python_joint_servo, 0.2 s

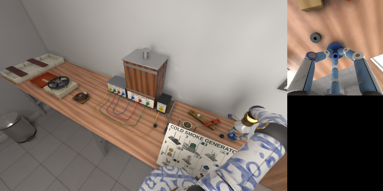R joints 57 69 23 58 -25 58 52, 483 -440 835, 0 1 -100, 7 -100 -1, 14, tips 0 -14 146, 14 8 146, -12 6 146. Torso joints 580. Base. Camera 23 156 1610, 73 4 -69, 6 -100 0
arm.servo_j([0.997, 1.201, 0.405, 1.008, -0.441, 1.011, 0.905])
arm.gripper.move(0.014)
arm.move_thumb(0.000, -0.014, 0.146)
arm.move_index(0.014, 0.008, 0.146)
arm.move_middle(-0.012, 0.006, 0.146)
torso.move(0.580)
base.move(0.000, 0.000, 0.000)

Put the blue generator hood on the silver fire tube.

arm.servo_j([0.998, 1.190, 0.406, 1.012, -0.438, 1.018, 0.904])
arm.gripper.move(0.000)
arm.move_thumb(0.000, -0.006, 0.142)
arm.move_index(0.001, 0.000, 0.139)
arm.move_middle(0.001, 0.000, 0.139)
